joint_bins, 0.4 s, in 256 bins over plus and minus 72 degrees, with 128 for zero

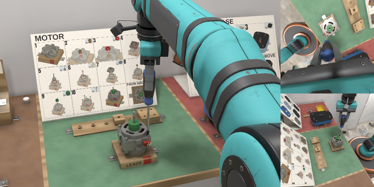R joints 16 -15 104 0 91 104, 482 -119 258, 0 0 -100, 87 -49 0, 33. Camera -180 280 655, 76 -43 -49, -48 -88 2

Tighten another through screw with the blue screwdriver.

128 128 128 128 128 46 2
